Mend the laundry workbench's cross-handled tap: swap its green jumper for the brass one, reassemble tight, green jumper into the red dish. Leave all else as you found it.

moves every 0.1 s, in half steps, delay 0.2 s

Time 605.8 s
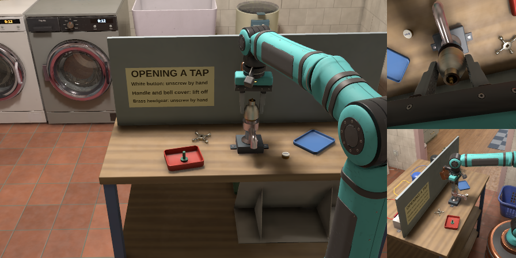C531 R544667546500600500400500506047

R500510498
R500510498
R500510498
R500510498
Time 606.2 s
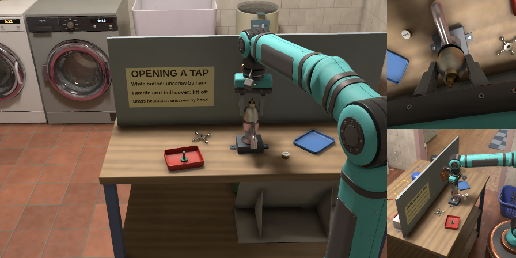C531 R544669546500600500400500506047

R500510498
R500510498
R500498498
hold
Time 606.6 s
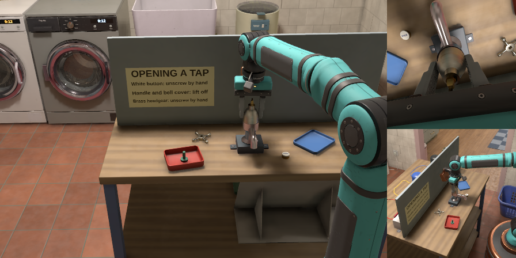C531 R544671546500600500400500506047

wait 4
R502498498500500500527
hold
hold
hold
R500496498
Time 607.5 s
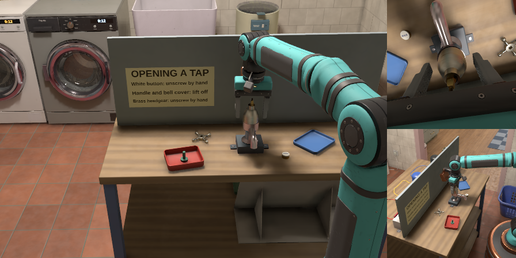C531 R544671546500600500400500506073

R500486498
R500472498
R500450498
R500430498
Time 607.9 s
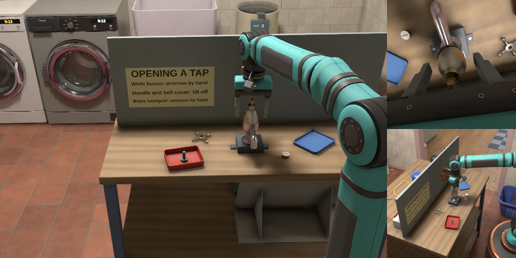C531 R544670546500600500400500506074

R500418498
R502418498
R500436498500494500500
R500460498500486500500
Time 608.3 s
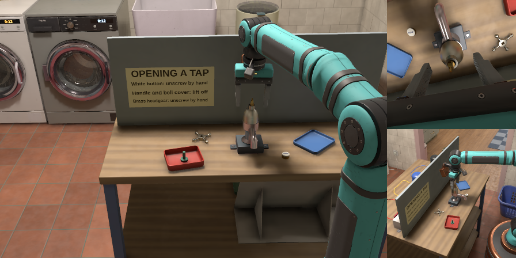C531 R544659546500600500400500506074

R496482500500480500500
R494492500500478500480
R490498502500472500500
R486500504500466500500
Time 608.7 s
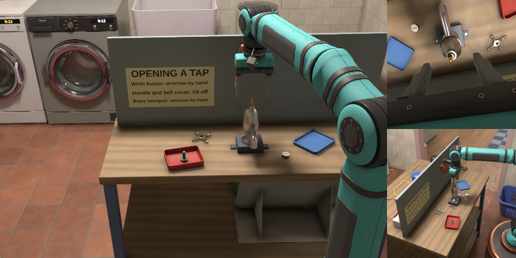C531 R544652547500600500400500498074

R475506506500454500500
R465516510500440500500
R454526515500430500500
R447534518500426500500
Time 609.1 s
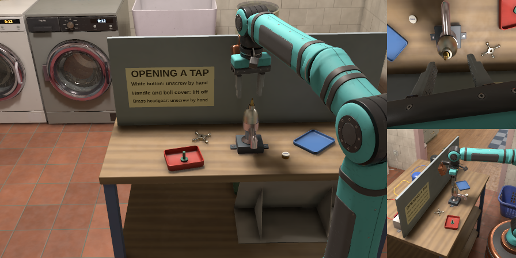C531 R541653548500600500403500477054

R440538519502424501500
R439542519502424501500
R433546521500428503500
R426552525499432501500
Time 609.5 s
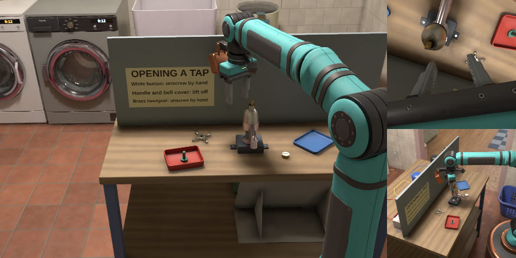C531 R532659551500600500422500438054

R415560528500438500500
R408570530500444500500
R413576529501452502500
R422582527501460502500
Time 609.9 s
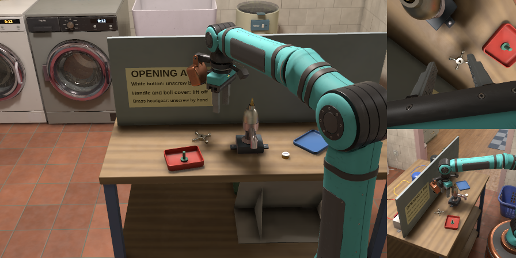C531 R519668556500600500452500412054

R443574519501470502500
R465560510500482500500
R484538503
hold
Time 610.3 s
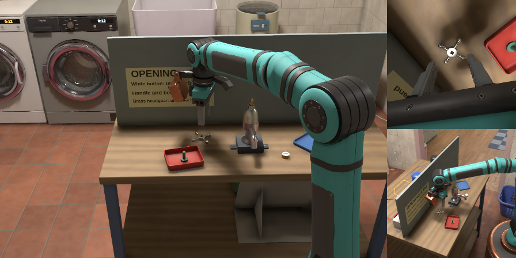C531 R507680560500600500472500404054

hold
R502500500500500502500
hold
hold
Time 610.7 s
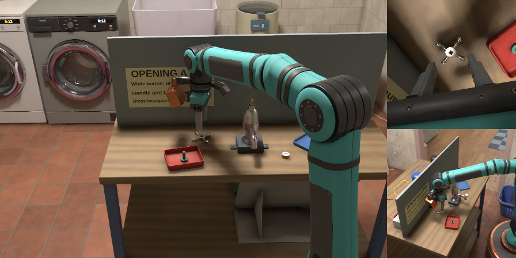C531 R505685560500600500475500403054

hold
R500512498
R500528498
R501552498
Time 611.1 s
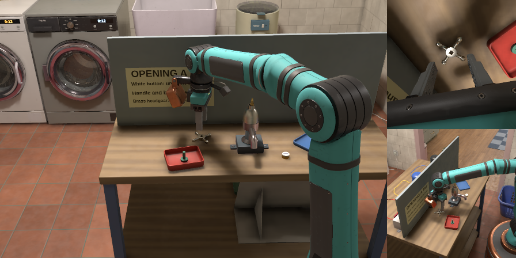C531 R505686560500600500476500403054

R502564500
R502560500
R502546500
R501524498
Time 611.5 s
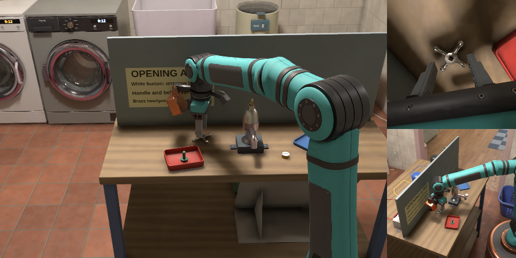C531 R505693560500600500476500403054

R501510498
hold
hold
R502498500500500500467
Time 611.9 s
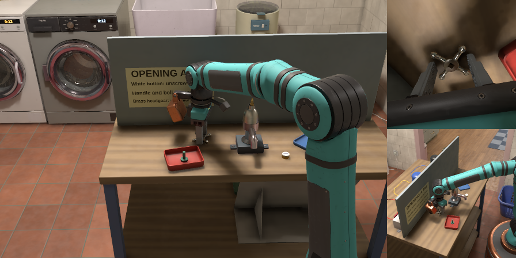C531 R505699560500600500476500403054

hold
hold
R500496498
hold
hold
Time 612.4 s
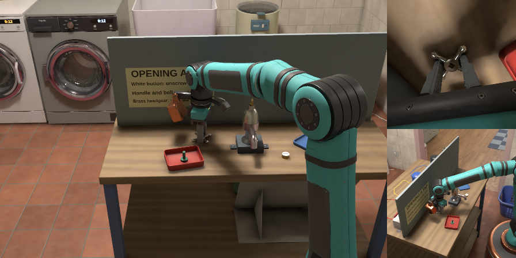C531 R505699561500600500476500403031

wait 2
R502482500500496500500
R502464500500490500500
R505432497500480500500
R507408494500470500500
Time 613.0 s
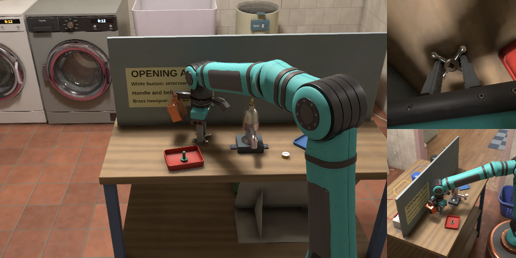C531 R505699560500600500476500403031

R515388493500462500500
R521380491500458500500
R531380489500454500500
R540386485500454500500
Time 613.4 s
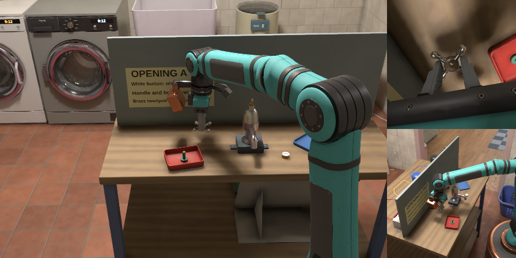C531 R506686560500600500491500400031

R551396480500454500500
R563402477500456500500
R578412472500454500500
R591422467500454498500
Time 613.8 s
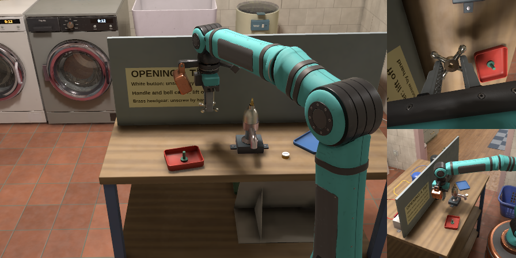C531 R512667558499600500518500402031

R603434462501454498500
R605444460501456498500
R598460463500458500500
R585474468498462499500
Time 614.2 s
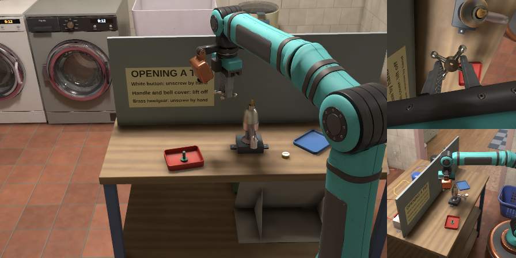C531 R526653553500600500544500410031

R563494477498468499500
R542508484500474497500
R524520489501480498500
R512526492500486500500
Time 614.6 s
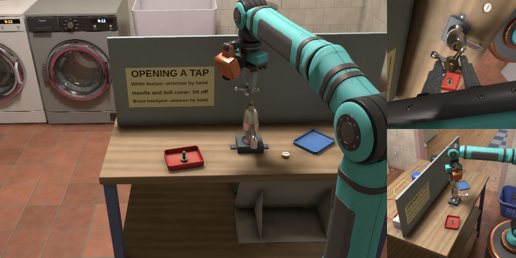C531 R541648548499600500563500423031

R505520494
hold
hold
R501498499
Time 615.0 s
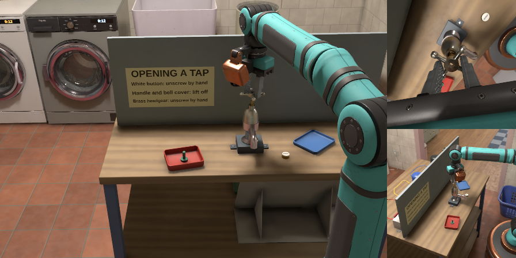C531 R544652546500600500570500429031

hold
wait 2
R500500497
R500504497
R500508497
